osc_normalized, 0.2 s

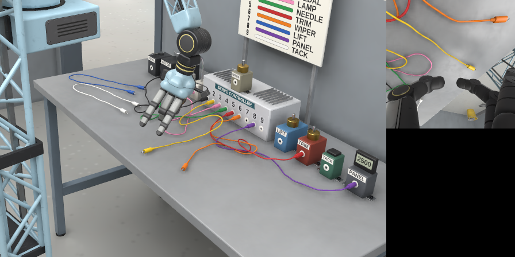R 511 -12 96, -16 22 -96, -93 -35 7, 24, tips 0 -25 158, 30 123 159, 0 22 160, -30 125 157. Camera -595 -1159 866, 65 61 -45, 70 -72 4

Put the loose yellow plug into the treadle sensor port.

[-0.080, 0.014, -0.010, -0.005, -0.008, 0.439, 0.69, 0.000, 0.000, 0.000, 0.000, 0.000, 0.000, 0.000, 0.000, 0.000, 0.000, 0.000, 0.000]
